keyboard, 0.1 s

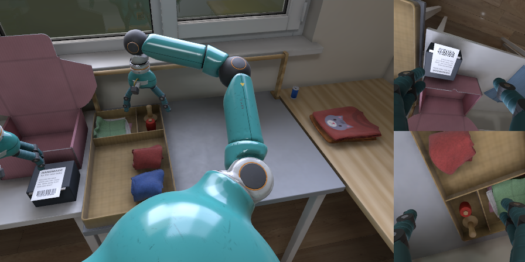R -176 555 768, 1 100 2, -100 0 10, 126, tips 0 -75 145, 12 70 147, -12 71 147. L -447 495 434, -22 94 26, -89 -9 -45, 104, tips 0 61 146, 12 -60 147, -12 -61 147. Base. Camera 721, 0 65 76, 100 0 0

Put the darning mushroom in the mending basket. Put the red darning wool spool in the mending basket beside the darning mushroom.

R> d1 r3 s6 q1 L> z22 thumb 0 -1 0 index 0 -2 -1 middle 0 -3 -1
